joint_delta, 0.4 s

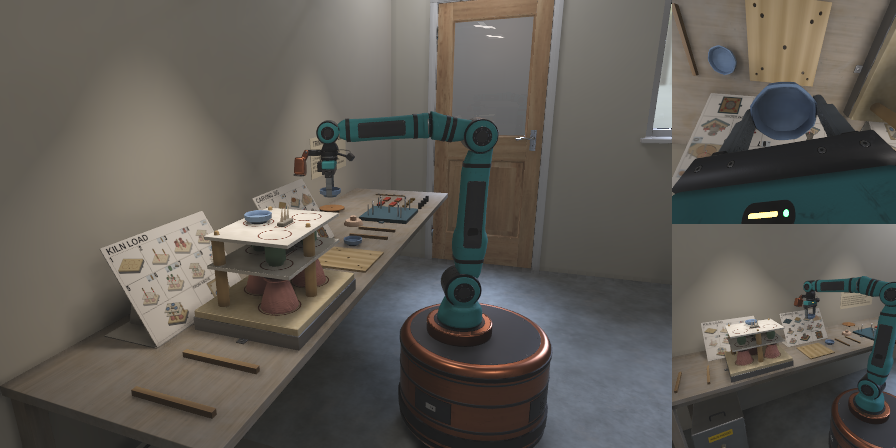R joints 3 -9 101 0 88 1, 569 -27 274, 0 -1 -100, 8 100 -1, 79. Base. Camera 533 1759 648, 1 -96 -27, -100 0 -3

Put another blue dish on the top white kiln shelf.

R378529444505530571491 B500500500
